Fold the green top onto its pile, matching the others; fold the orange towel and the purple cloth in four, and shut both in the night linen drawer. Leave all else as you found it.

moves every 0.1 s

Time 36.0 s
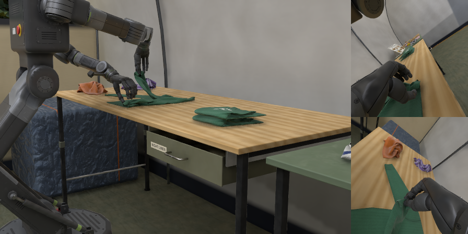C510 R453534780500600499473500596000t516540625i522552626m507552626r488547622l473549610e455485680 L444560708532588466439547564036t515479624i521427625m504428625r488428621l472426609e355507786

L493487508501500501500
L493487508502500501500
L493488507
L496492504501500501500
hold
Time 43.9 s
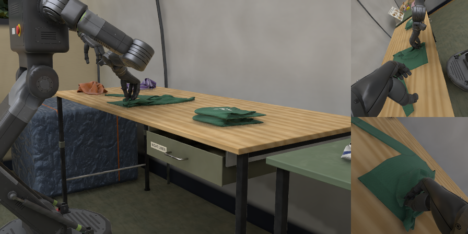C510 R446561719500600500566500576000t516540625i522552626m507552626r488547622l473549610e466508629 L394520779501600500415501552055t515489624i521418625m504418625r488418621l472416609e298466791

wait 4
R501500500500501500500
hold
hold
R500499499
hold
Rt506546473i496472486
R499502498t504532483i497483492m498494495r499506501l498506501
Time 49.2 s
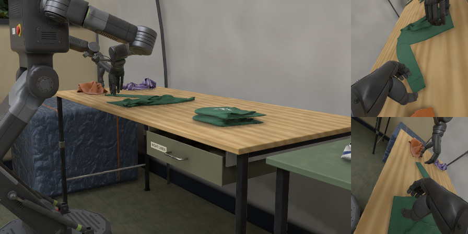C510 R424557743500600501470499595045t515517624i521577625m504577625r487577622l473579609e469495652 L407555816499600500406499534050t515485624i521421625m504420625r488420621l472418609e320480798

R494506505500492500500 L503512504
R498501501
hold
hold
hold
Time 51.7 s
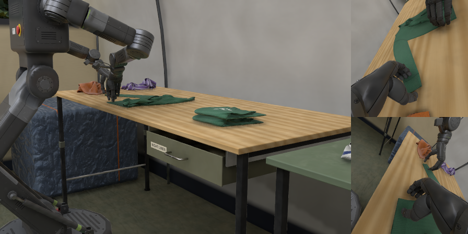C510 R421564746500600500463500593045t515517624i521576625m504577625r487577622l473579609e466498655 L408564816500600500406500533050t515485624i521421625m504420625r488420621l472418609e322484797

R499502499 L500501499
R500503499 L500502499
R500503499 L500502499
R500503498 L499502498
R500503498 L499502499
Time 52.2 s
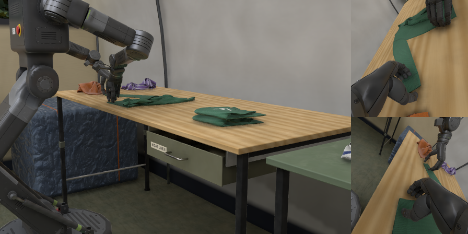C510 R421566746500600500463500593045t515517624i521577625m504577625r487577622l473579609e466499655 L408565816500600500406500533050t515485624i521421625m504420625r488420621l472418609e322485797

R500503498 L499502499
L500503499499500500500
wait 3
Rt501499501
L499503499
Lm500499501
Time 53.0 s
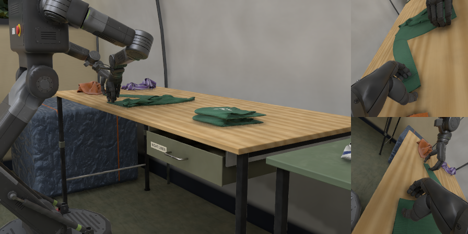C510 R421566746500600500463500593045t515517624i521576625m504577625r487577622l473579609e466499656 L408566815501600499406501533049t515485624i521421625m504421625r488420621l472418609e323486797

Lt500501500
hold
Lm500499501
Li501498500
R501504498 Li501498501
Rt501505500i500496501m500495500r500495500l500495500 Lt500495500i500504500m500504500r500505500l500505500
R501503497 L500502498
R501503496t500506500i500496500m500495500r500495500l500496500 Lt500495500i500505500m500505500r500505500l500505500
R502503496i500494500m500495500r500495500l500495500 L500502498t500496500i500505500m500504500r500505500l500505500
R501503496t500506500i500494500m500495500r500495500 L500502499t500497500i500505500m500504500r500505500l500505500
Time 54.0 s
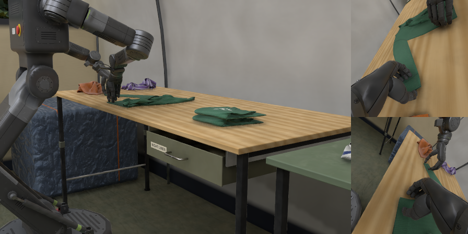C510 R422566745500600500463500593035t515521625i521571626m504570625r487571622l473573609e466499655 L408566815501600499406501533040t515480624i521425625m504426625r488426621l472425609e323486797

R501503496t500506500i500494500m500495500r500495500l500495500 L501503499t500497500i500505500m500504500r500505500l500505500
R501503496t500506500i500494500m500495500r500495500l500495500 Lt500497500i500505500m500504500r500504500l500505500
R502502496t501507500i500494500m500495500r500495500l500495500 L500503498t500496500i500505500m500504500r500504500l500505500
R502503496t501507500i500494500m500495500r500495500l500495500 L500503498t500496500i500505500m500504500r500504500l500505500
R502503496t501507500i500494500m500495500r500495500l500495500 L500503498t500496500i500505500m500504500r500504500l500505500
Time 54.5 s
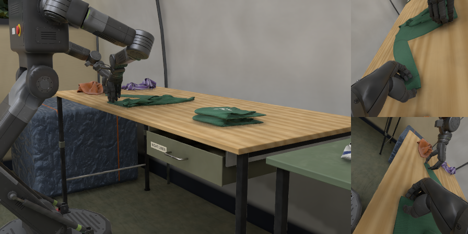C510 R422566744500600500463500593020t515527625i521561626m504562625r487563622l473565609e466499654 L409566815501600499406502533029t515475624i521431625m504431625r488434621l472433609e323486797

R501503496t500508499i500494500m500495500r500495500l500495500 L500503499t500496500i500505500m500504500r500504500l500505500
R501502496t500508499i500493500m500495500r500495500l500495500 L500503499t500496500i500506500m500504500r500504500l500505500
R501502496t500508499i500493499m500495500r500495500l500495500 L500503498t500496500i500506500m500504500r500504500l500505500
R501502497i500493499m500495500r500495500l500495500 L500503498t499496500i500506500m500504500r500504500l500505500
R501503497t501506500i500494499m500495500r500494500l500495500 L500504498t499496500i500506500m500504500r500504500l500505500
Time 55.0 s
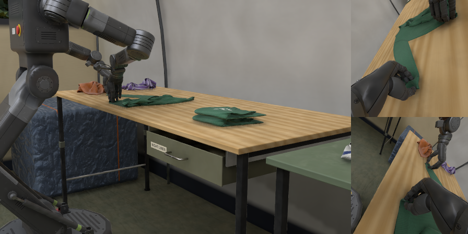C510 R423566742500600500463500593003t514535625i521551626m504555626r487555622l472557609e467499653 L410566815501600499406501533017t515469624i521438626m504437625r488440621l472441609e324486797

R501503496t501506500i500495499m500494500r500494500l500494500 L500503498t500495500i500507499m500504500r500504500l500505500
R502503496t501503500m500494500r500494500l500494500 Lt500495500i500507499m500504500r500505500l500505500
Rt501504499i499497499m500498499 Lt500495500i500506500m500504500r500505500l500505500
R501503497t502521492i498488495m501494496l501497500 L499503499t500495500i500505500m500504500r500505500l500505500
Rt505536482i497479490m501490494 Lt500495500i500506500m500504501r500505500l500504500
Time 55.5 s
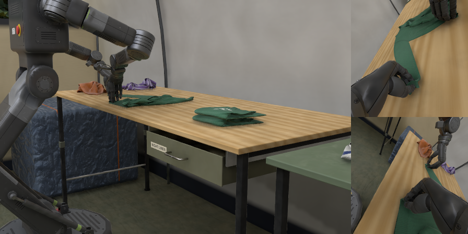C510 R423566742500600500462500593000t515538625i522550626m504551626r487548622l472550610e467499652 L411566814501600499406501533004t515463625i521446626m504444625r488447622l472449609e324486797

Rt507545473i496473485m501487492 Lt500494499i500503499m500504500r500505500
Ri496474486 Lt500492499i500501499m500505500r500504500
Rt507541475 Lt500493499m500505499
Lt500497499m500505500
Rm501485492 Lt501488496i499507498m500503499
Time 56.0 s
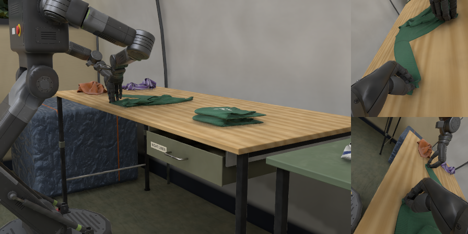C510 R423566742500600501462500593000t514544623i522549625m504552626r487547622l473549610e467499652 L411566814501600499406501533000t514462625i521446626m504448626r488453622l472451609e325486797

Lt504471487i498515494m500507496
Lt506457476i498523489m501510493
Lt507455472i498525487m501512493
L499502499
Rt508539475 L504496497501501501500
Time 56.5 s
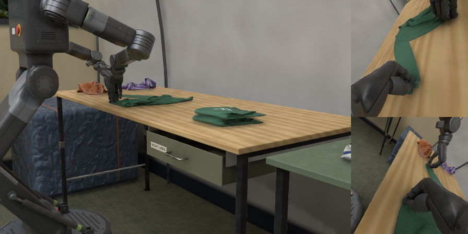C510 R423566742500600500462500593000t513544623i522549625m502551625r487547622l473549610e467499652 L411566815501600499406501533000t514459624i522447626m503448625r488453622l472451609e325486797

R501501498 L510487495501503501500t508457473
L515479493500503501500
R501500498 L516476493500503500500
R501500498499501500500 L516477493500503500500
L516477494500503500500
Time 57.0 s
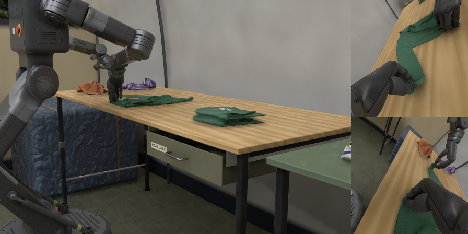C510 R423566742500600500463500593000t513544623i522549625m502551625r487547622l473549610e467499652 L418556812500600500408500538000t514458624i522446626m503448625r488453622l472451609e328484798

R500499498 L516477494500503500500
L515477494500503501500
R501499498 L515477493501503501500
R501499498 L516476493501502500500
R500498498 L515477493500502500500
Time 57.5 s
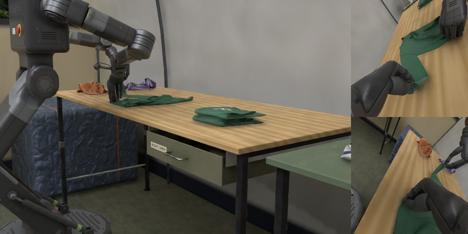C510 R423565741500600499463501593000t513544623i522549625m502551626r487547622l473549610e467498652 L426545809499600501409499542000t514458624i522446626m503448625r488453622l472451609e334481799

L515478493500503500500e514492502
R500498498501500501500 L516479492500503500500
R500498498502500501500 L517480490500503500500
R500497497503500501500 L517482489500503500500
L517483489500503500500
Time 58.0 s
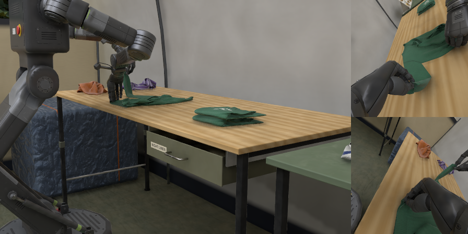C510 R423565741499600502463498593000t513545623i522549625m502551626r487547622l473549610e468499650 L434536806499600500412499547000t514458624i522446626m503448625r488453622l472451609e341478800

R500497497502500501500 L517483489500503500500
R500497498502500501500 L516482489500503500500
R501497498503500501500 L517482489500503500500
R500497498503500501500 L517482489500503500500
R500498497503500501500 L517482489500503500500
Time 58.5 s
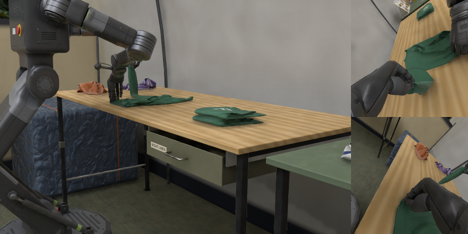C510 R423564740497600506463493593000t513545623i522549625m502551626r487547622l473549610e468499647 L444526800499600500415499552000t514458624i522446626m503448625r488453622l472451609e350476799

R500498497 L516482489501503500500
R500498497502499501500 L516482489501503500500
R500497497502499501500 L517482489500503500500
R500498497503500501500 L517483489500503500500e519492495
R500497498503500501500 L517483489500503500500e519490495
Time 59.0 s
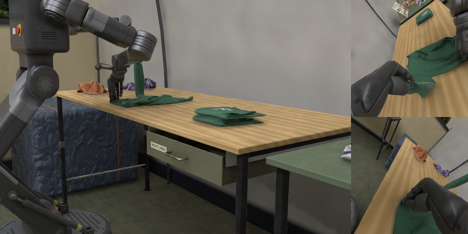C510 R424563740496599510463489592000t513545623i522549625m502551626r487547622l473549610e469500645 L453518795499600500418499557000t514458624i522446626m503448625r488453622l472451609e359473797

R500497497502500501500 L517482489500503500500
R500498497502500501500 L516483488500503500500
R501497497503500501500 L517483487500503499500
R501496496504499501500 L516485485500503500500
R501496495504499502500 L517484483500504500500
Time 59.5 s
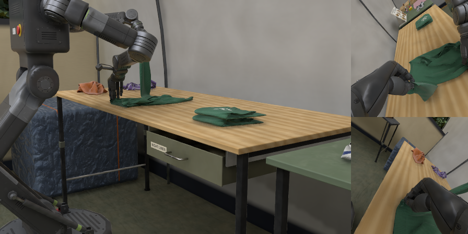C510 R424562739494599514462484591000t513545623i522549625m502551626r487547622l473549610e469500641 L461511790499600500420499561000t514458624i522446626m503448625r488453622l472451609e369469794

R501496495504500502500 L517484483
R501497495504500502500 L517485483501503500500
R501496495504500501500 L517485483501503500500
R501496495503500501500 L516485483500504500500
R501496495504500502500 L516485484500503500500
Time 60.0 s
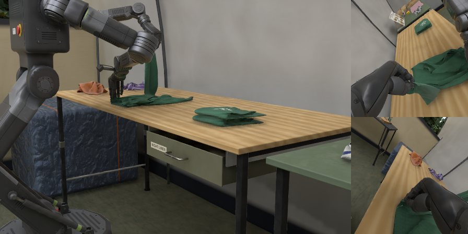C510 R425560737491597521462477590000t513545623i522549625m502551626r487547622l473549610e470501636 L471503781499600500425499566000t514458624i522446626m503448625r488453622l472451609e379465789

R501496496504499502500 L517484484500503499500
R501497495504499502500 L517485484500503499500e522489485
R501496496504500501500 L516485483500504500500e520487483
R501497495503500501500 L515485484500503500500
R500497496502500501500 L509490489500502500500
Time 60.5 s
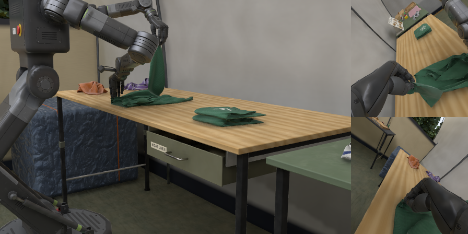C510 R426559735488595527462470588000t513545623i522549625m502551626r487547622l473549610e471501632 L480496773499600500428499570000t514458624i522446626m503448625r488453622l472451609e389460781

L504495495
R499499500
hold
hold
hold
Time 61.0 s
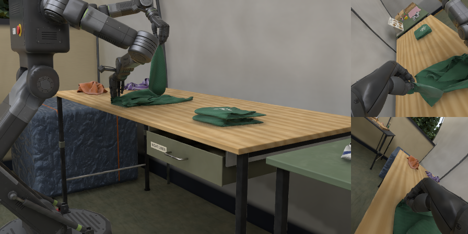C510 R426559735488595528463470588000t513545623i522549625m502551626r487547622l473549610e471501631 L480495773499600500429499570000t514458624i522446626m503448625r488453622l472451609e391460780

hold
L498499499
hold
hold
hold
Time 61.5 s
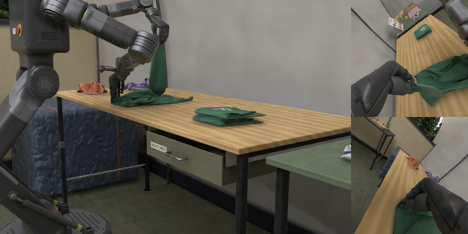C510 R426559735488595528463470588000t513545623i522549625m502551626r487547622l473549610e471501631 L480495773499600500429499570000t514458624i522446626m503448625r488453622l472451609e391460780

hold
hold
hold
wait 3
R500499498502500500500 L503500492
R501499496503500501500 L508502485
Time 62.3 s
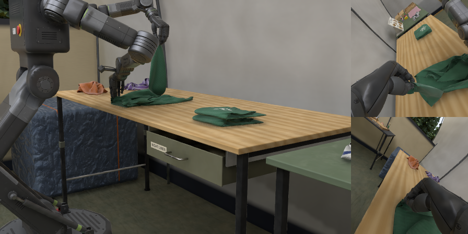C510 R426559735488595528463470588000t513545623i522548625m502551626r487547622l473549610e471501631 L480496773499600500429499570000t514458624i522446626m503448625r488453622l472451609e391460780

R502499494503500501500 L511503480
R502499494503500501500 L510503480
R501499495503499501500 L510503480
R501499495503499501500 L509503481
R502499496503500501500 L509503482
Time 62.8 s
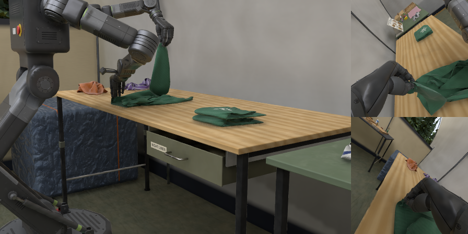C510 R427558733486593533462464585000t513545623i522548625m502551626r487547622l473549610e471500628 L486498763499600500429499570000t514458624i522446626m503448625r488453622l472451609e396461775

R501499496502500502500 L509503482500500499500
R501499495502500501500 L510503481
R502499495503500501500 L509503481
R501501495503500501500 L508507480
R501501496502500501500 L506511481
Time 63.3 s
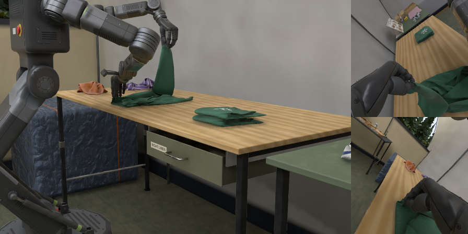C510 R428559731483591538463459583000t513545623i522548625m502551626r487547622l473549610e472498625 L492500753500600500429500570000t514458624i522446626m503448625r488453622l472451609e401462770

R501502497502500501500 L505514482e506504493
R501502497 L505513482
R501502496502500500500 L505512481
R501502496 L505513480
R501502496502500501500 L505514481
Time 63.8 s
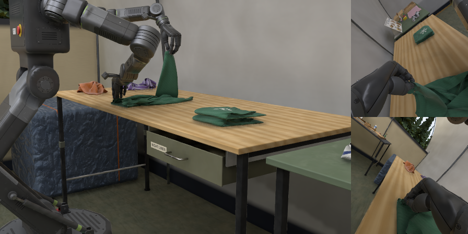C510 R429560729482590541464456582000t513545623i522548625m502551626r487547622l473549610e473496624 L495508743500600500429500570000t514458624i522446626m503448625r488453622l472451609e403465766

R501502496 L505514482
R501502496502500501500 L505513482
R501502497 L504513481
R500501498 L502514482
Rm503485492 L501515482
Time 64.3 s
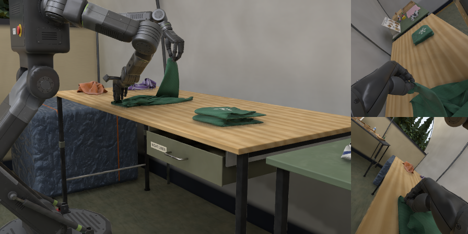C510 R430561727481588543464453581000t513545623i522548625m502551626r487547622l473549610e475492625 L498516734500600500429500570000t514458624i522446626m503448625r488453622l472451609e407469761

L500515483
L499515483
Rt509534478 L499514483
L499515483
L499516483
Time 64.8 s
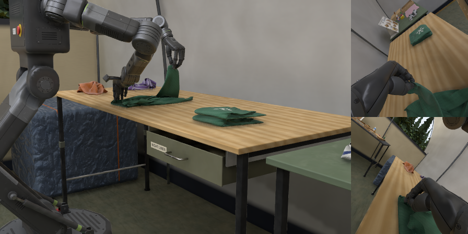C510 R430561727481588543464453581000t512549621i521545624m504553627r487547622l473549610e475492625 L499524725500600500429500570000t514458624i522446626m503448625r488453622l472451609e408474758

L499514484e502504493
L498508489
hold
hold
hold
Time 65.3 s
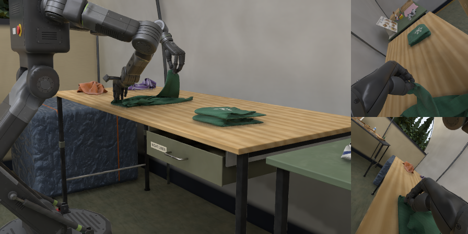C510 R430561727481588543464453581000t512550621i521545624m504553627r487547622l473549610e475492625 L499529720500600500429500570000t514458624i522446626m503448625r488453622l472451609e408475756

hold
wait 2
R497498501 L498499501
hold
hold
L499498501
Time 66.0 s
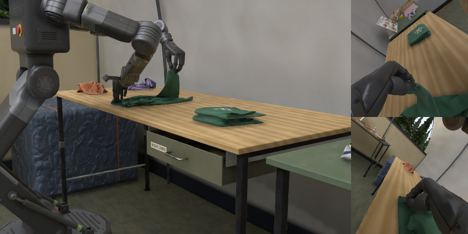C510 R430561728481588543464453581000t512550621i521545624m504553627r487547622l473549610e474493625 L499529720500600500429500570000t514458624i522446626m503448625r488453622l472451609e408475756

hold
hold
hold
Rt508529482i497483490m501486492r500502500l499502500
Rt505508495i499499498m500499496r499511501l498508501
R499499500501500500500t502482502i501520502m499511499r499523502l498522501 L498499500
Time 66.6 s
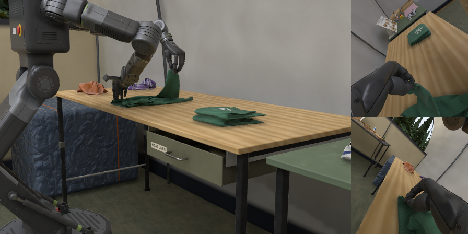C510 R430561728481588543464453581000t514550621i522547624m507555627r487551622l472551610e474493625 L499529721500600500429500570000t514458624i522446626m503448625r488453622l472451609e408475756

Rt501471503i500523501m497516498r500521500l500522500
Rt504470505i500518502m499517500r501514499l501513499
R499499501t501485501i499511500m499509499r501505498l502507499
Rt500496500l501503499
R499498500
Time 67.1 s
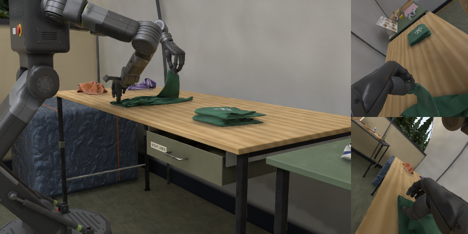C510 R430561728481588544464452580035t515522624i521571625m504572625r487572621l472574609e474492625 L499529721500600500429500570000t514458624i522446626m503448625r488453622l472451609e408475756

R500494497499500500500
R502489494498500499500
R503485492
R502485492499500499500
R502486492498500500500
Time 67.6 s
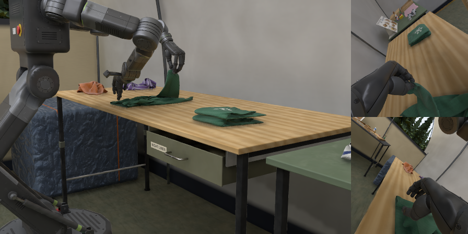C510 R432556725482589542464454581036t515522624i521572625m504572625r487572621l472574609e476489621 L499529721500600500429500570000t514458624i522446626m503448625r488453622l472451609e408475756

R502487493
R501491496499500499500
hold
hold
R498499500500500500500
hold
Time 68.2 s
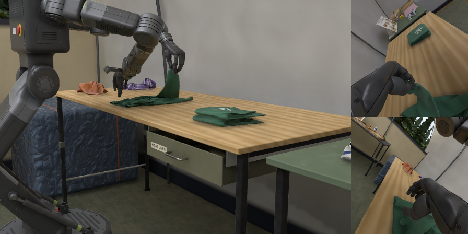C510 R433553722482590540464456582036t515522624i521572625m504572625r487572621l472574609e476486619 L499529721500600500429500570000t514458624i522446626m503448625r488453622l472451609e408475756

R501495494498501499500t500494500i500506500m500506500r500506500l500506500
R504489483495502498500t500490500i500510500m500510500r500510500l500509500
R507484473493502497500l500508500
R508483470492502497500
R508483470492502497500l500502500
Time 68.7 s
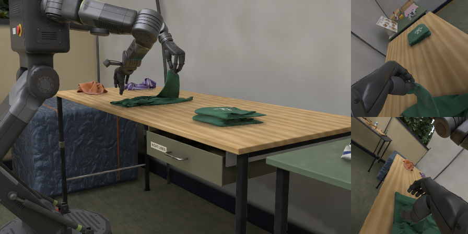C510 R436548713487593533465464587055t515512624i521582625m504582625r487582621l472583609e476482609 L499529720500600500429500570000t514458624i522446626m503448625r488453622l472451609e408475756

R507483470492502497500
R507483471492502497500
R508482471491503497500
R509482472492503498500
R512481473494503499500
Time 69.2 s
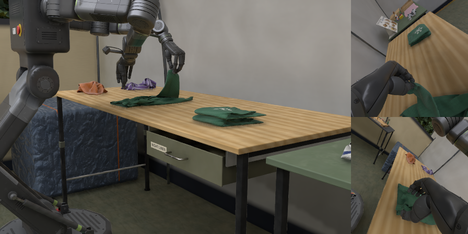C510 R442539697493598520468479592056t515512624i521582625m504582625r487582621l472585609e473471595 L499529721500600500429500570000t514458624i522446626m503448625r488453622l472451609e408475756

R515480474495504499500
R517479475495504499500
R517478475495504499500
R517478475495504499500
R517479475495505498500
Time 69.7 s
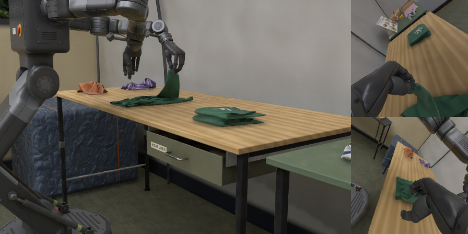C510 R451529683496599512474487596056t515512624i521582625m504582625r487582621l472585609e466464580 L499529721500600500429500570000t514458624i522446626m503448625r488453622l472451609e408475756

R517479475494505498500
R517479476494504499500
R517479475495504499500
R517479475495504499500
R516479475495504499500
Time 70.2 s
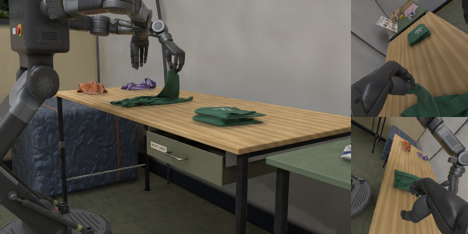C510 R461519670499600504482496598056t515512624i521582625m504582625r487582621l472585609e456462569 L499529721500600500429500570000t514458624i522446626m503448625r488453622l472451609e408475756

R513483481496504499500
R506491491
hold
hold
hold
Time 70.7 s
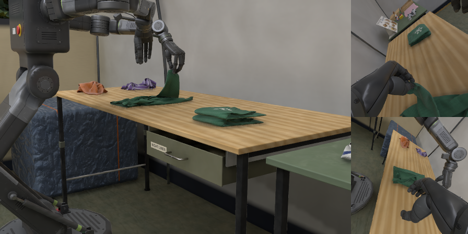C510 R464515664500600500485500599056t515512624i521582625m504582625r487582621l472585609e453462566 L499529721500600500429500570000t514458624i522446626m503448625r488453622l472451609e408475756

hold
L500499493500499500500
L502501486500498500500
L503502481500497500500
L501501483500497500500
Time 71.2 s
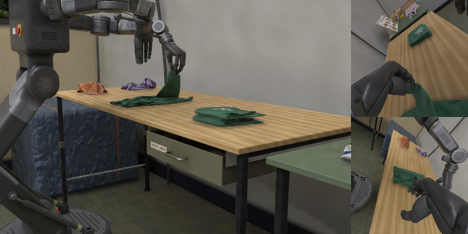C510 R464515664500600500485500599056t515512624i521582625m504582625r487582621l472585609e453462566 L500529716500600500427500568000t514458624i522446626m503448625r488453622l472451609e410476753

L493497492500494500500
L484493502500491499500
R498499501 L478491509500489499500
L477490509499489500500
L477491507499489500500
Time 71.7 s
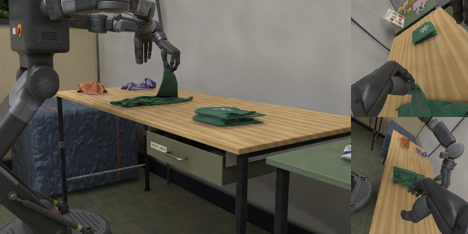C510 R464515665500600500485500599056t515512624i521582625m504582625r487582621l472585609e453462566 L494527716500600500418500558000t514458624i522446626m503448625r488453622l472451609e404472764

L478492506500489500500e485483522
L478492506500490501500
L478492507500489501500
L479499507500490500500
L480506507500490500500
